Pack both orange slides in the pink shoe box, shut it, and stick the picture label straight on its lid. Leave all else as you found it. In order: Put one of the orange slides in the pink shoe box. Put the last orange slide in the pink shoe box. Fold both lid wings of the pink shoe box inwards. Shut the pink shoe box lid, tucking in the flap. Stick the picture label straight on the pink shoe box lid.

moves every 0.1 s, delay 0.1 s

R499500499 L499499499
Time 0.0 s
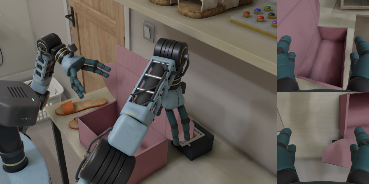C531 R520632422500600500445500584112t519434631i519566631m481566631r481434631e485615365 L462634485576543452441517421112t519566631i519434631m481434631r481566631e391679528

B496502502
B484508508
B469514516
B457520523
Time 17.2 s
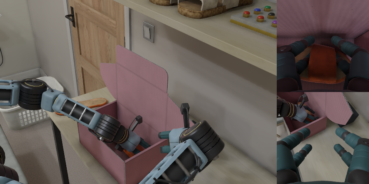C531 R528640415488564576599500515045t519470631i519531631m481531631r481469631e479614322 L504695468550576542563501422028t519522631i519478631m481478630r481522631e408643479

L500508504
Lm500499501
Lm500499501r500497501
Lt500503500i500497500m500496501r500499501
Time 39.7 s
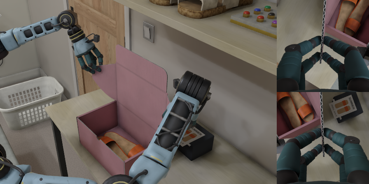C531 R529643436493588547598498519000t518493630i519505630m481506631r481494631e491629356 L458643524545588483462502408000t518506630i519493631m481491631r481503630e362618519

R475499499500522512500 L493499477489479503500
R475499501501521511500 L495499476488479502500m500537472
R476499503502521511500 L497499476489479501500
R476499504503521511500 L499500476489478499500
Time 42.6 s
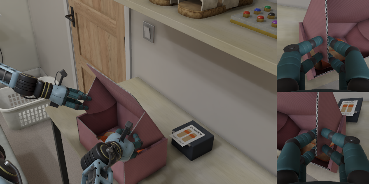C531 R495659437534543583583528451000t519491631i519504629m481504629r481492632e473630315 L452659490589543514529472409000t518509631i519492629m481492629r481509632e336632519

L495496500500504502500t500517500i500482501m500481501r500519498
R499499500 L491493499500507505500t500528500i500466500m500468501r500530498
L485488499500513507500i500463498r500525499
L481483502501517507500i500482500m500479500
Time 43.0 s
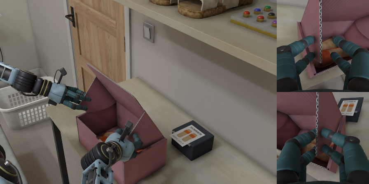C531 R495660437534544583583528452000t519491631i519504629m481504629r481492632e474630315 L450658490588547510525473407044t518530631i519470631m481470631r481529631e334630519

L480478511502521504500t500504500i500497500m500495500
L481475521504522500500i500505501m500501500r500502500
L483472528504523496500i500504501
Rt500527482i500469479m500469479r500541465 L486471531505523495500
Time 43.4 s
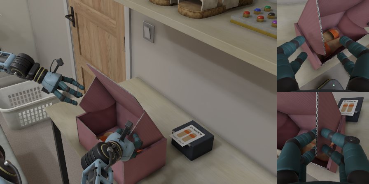C531 R495659437534544583583527452000t519491631i519504629m481504629r481492632e474630315 L444651493585551490503476403061t518538631i519460631m481460631r481538631e323624516

L491469530505523494500
L497468528506523494500
L506465524506523494500
L514464521506523495500
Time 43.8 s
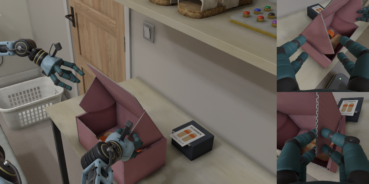C531 R495659437534544583583527452000t519491631i519504629m481504629r481492632e474630315 L441641504583547471476483404060t518538631i519462631m481461631r481538631e319623514

L522462518505523495500
L528460516505523495500e556492514
Ri500470479m500470480r500541464 L532459515505523495500e564488511
L534459513506523495500
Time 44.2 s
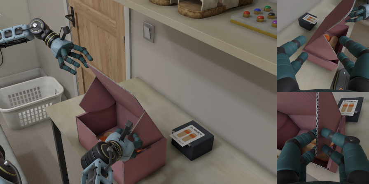C531 R495659437534544583583527452000t519491631i519504629m481504629r481492632e474630315 L449628510575546451450491414060t518538631i519462631m481461631r481538631e332622519

L538462505506521495500
L542467494505518496500
L544478475503511497500
L543489459502505498500
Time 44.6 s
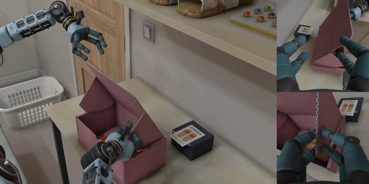C531 R495659437534544583583527452000t519491631i519504629m481504629r481492632e474630315 L462616511563545437429498429060t518538631i519462631m481461631r481538631e357616520

L541496449
Ri500470480r500541463 L540498446e530493490
L541499445e531492487
L541500444
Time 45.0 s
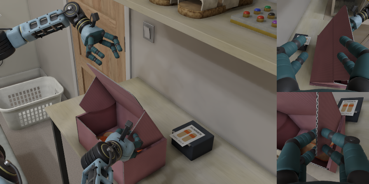C531 R495659437534544583583527452000t519491631i519504629m481504629r481492632e474629315 L477614494561546435427500432060t518538631i519462631m481461631r481538631e370614516

L541501444
L540500445
L540500445
L540500445
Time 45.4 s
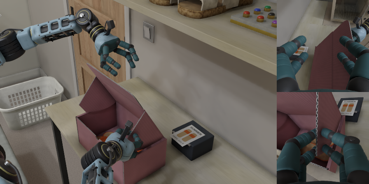C531 R495659437534544583583527452000t519491631i519504629m481504629r481492632e474630315 L491614475561546435427500432060t518538631i519462631m481461631r481538631e382611510

Rt500528481i500471481m500471481r500542462 L537501447
L532502451500499500500
L518506459501499501500
L504510467502499502500e507493490
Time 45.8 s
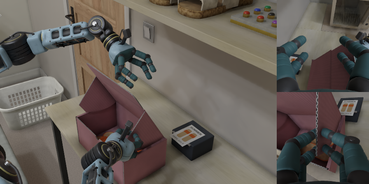C531 R495659437534544583583527452000t519491631i519504629m481505629r481492631e474630315 L504614457560546435427500432060t518538631i519462631m481461631r481538631e395610499

L491515475503499503500e495494502
L485519482504499503500
L485524486505499504500
L488528489506500505500
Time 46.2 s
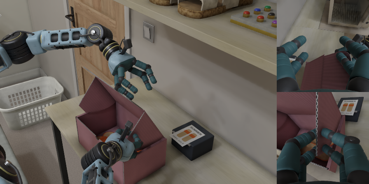C531 R495660437534544583583527452000t518491631i519504629m481505629r481492631e474630315 L502619448560550437428500431060t518538631i519462631m481461631r481535631e396608498

L491532492505500505500r500504501
L495534495504500504500r500505501
L500534500503500502500r500505501
Ri500471482m500471482r500542461 L503533503501500501500
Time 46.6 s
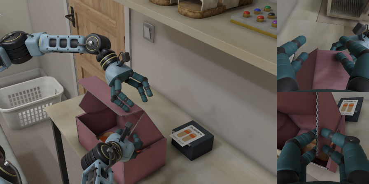C531 R495660437534544583583527452000t518491631i519504629m481505629r481492631e474630315 L500629446557557440428499431060t518538631i519462631m481461631r481536631e395608499

L506528505499502503500
L508524506496503505500r500504501
L509518506495504507500
L508514505494503507500
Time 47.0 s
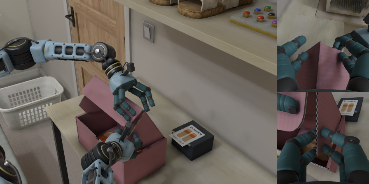C531 R495660437534544583583527452000t518491631i519504630m481505630r481492631e474630315 L502638447552558437426494433060t518538631i519462631m481461631r481541631e398613498

L505510503r500499500
L502505502498501502500r500496500
Lr500494500
L500502501r500493500
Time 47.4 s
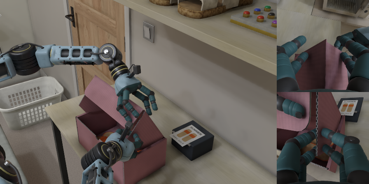C531 R495659437534544583583527452000t518491631i519504630m481505630r481492631e474630315 L504640448547558433425486435060t518538631i519462631m481461631r481544631e402617494

Rt500528480r500542460 Lr500492500
Lr500491500
Lr500490500
Lr500489500
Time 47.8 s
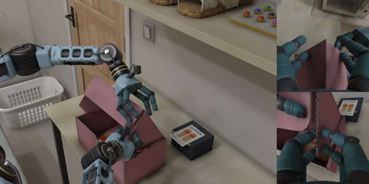C531 R495659437534544583583527452000t518491631i519504630m481505630r481492631e474630315 L504640448547558433425486436060t518538631i519462631m481461631r481543631e402617494

Lr500489500
Lr500489500
Lr500489500
Lr500488499
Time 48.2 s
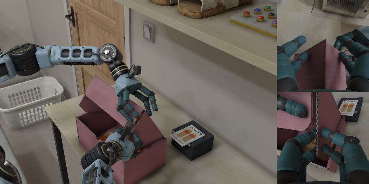C531 R495659437534544583583527452000t518491631i519504630m481505630r481492631e474630315 L504641448547558433425486436060t518538631i519462631m481461631r481541631e402617494

hold
Lr500488499
Ri500472483m500471483r500542459
Rt500526483i500474485m500474485r500540464 Lt500498500i500502500m500503501r500492500
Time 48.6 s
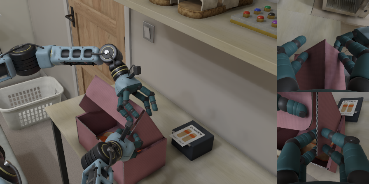C531 R495659437534544583583527452000t518491631i519504630m481505630r481492631e474630315 L504641448547558433425486436060t518538631i519462631m481461631r481539631e402617494

Rt500513493i500488494m500488494r500522487 Lt500495500i500505500m500505500r500498500
R498499500501498501500t500499500i500501500m500501500r500499500 Lm500505500r500499500
Rt500497500i500502500m500502500r500497500 Lt500499500i500501500m500501500
R497499499t500496500i500504500m500504500r500496500 Lt500493499i500512498m500513498r500484499
R495498497499497500500t500488500i500515501m500515501r500487499 Lt500483496i500527493m500528493r500467494
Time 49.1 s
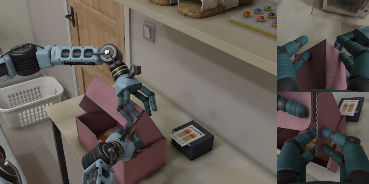C531 R495659437532544584584528453001t518489631i519506630m481507630r481489632e473629315 L504641448547558433425487435052t518534631i519465631m481465631r481542631e402617494

R493495494497494500500t500479499i500526500m500525500r500479498 Lt500473491i500540484m500541484r500453485
R492492489494489500500t500485500i500522500m500526500r500484499 Lt500505501i500493501m500500501r500494500
R492489484492486498500t500493500i500512500m500516500 Lt500515504i500480505m500495501
R498488480491485493500i500503500m500503500r500498500 Lt500518504m500493501r500512502
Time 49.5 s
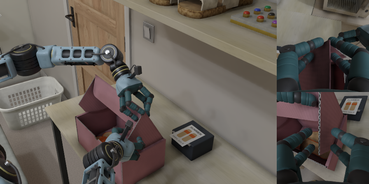C531 R494658435527547584586527457040t518471631i519526631m481527631r481473631e472625313 L505641448547558433425487435008t518518627i519493624m481474630r481522629e402617494

R508489478491485488500t500501500m500497500 Lt500507501m500494501r500506501
R518491479491486484500 Lt500501500i500495501r500502501
R522493479491487483500 Lm500499501
R517495484493490487500 Lm500501500r500498500e501506499
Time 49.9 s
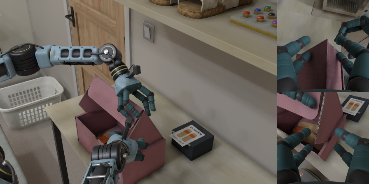C531 R495655428518553583595513471043t518471631i519530631m481531631r481471631e467615309 L504641448547558433425487435048t518533631i519469631m481466631r481536631e402617494

R509497491496494492500 Lr500496500e501514499
Lm500502499r500494500e503524498
Lr500493500e504528496
Lr500493500e504526495
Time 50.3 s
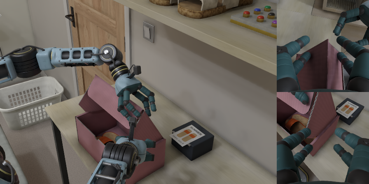C531 R500654424518556581598500479043t518471631i519530631m481530630r481471631e465613308 L504641448547558433425487435048t518533631i519468631m481467631r481537632e402620493

R503499498498498497500e501500501 L497502499501500498500r500492499e504538493
R511497494495495492500 L494506497504500495500r500492499e500543498
R521495495491491487500 L489511496507498491500r500492499e491542508
R528493502488490485500 L485516493510498487500m500503500e481528518
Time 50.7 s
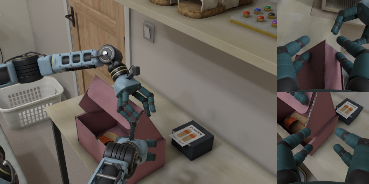C531 R501654423518557580598496481043t518471631i519530631m481530630r481471631e465612308 L503641447548558434424489436048t518533631i519468631m481466631r481534631e403628493

R533493513486490485500 L480519490512499485500r500493499e476523522
R537493523484491486500 L480523489513500483500m500503500
R540494530483492486500e543567564 L481525489514500483500m500504500
R539495535482493486500e539549573 L482527489514500483500m500505500r500494499
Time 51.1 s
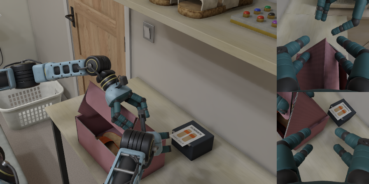C531 R512652425519566573597477496043t518471631i519530631m481530630r481471631e474627315 L498646443558557442425510435048t518533631i519468631m481465631r481532631e396636499

R536498539482493486500e533527576 L483528490514500483500
R533501541482493486500e526512573 L485528492513500483500m500505500
R530505543482493486500e520501569 L487527493512501485500
R526511545481493485500 L489525495511501487500m500506500
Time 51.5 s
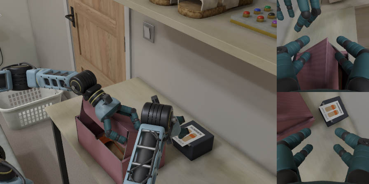C531 R526651437523576560592463511043t518471631i519530631m481530630r481471631e486640340 L493655440570553452430536438048t518533631i519468631m481466631r481532631e389641504

R522517548481493485500 L491521495508500491500
R517524551482492485500 L493515497502500498500r500493499
R513529552483492485500 L494510497496500505500
R510533552483493485500 L495505498491500511500m500508499
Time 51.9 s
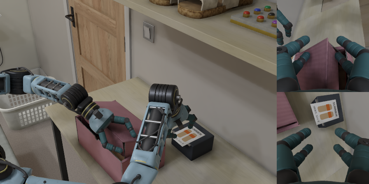C531 R535657453530584545584454529043t518471631i519530631m481530630r481471631e490639362 L490662438576548456435550443048t518533631i519468631m481466632r481532631e386646505

R508531548484493486500 L495504497488500515500
R506526540487495488500 L496505498486500517500m500510499
R503517528491496491500 L496508498486500517500
R501509515 L497511498487500515500m500512499
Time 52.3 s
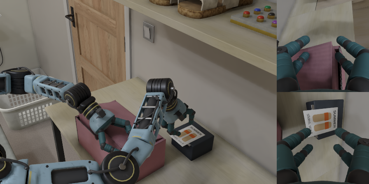C531 R538668469539586532574450546043t518471631i519530631m481530630r481471631e487637383 L489664437568554450429533438048t518533631i519468631m481464632r481532631e387645504

L497514498489500514500m500513498
L498514499491499511500m500513498
L499512499493499509500m500512498r500494500
L499508500r500496500
